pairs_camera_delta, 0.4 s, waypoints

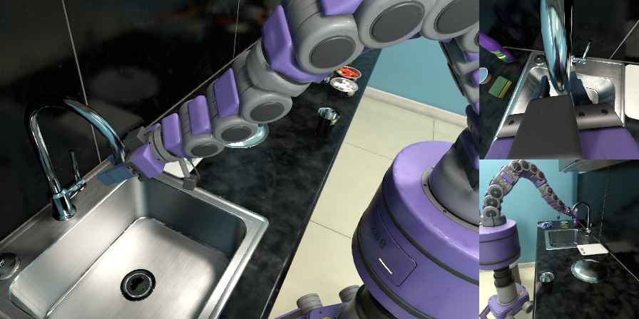R -248 18 650, -86 33 39, 8 -65 75, 42. Base. Camera 1517, 10 -74 -66

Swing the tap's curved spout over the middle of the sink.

position x=-10 y=+21 z=-25 rotation rx=+0.3 ry=-1.9 rz=-1.8 grip=-1 | base forward=+0 left=+0 turn_left=+0.0
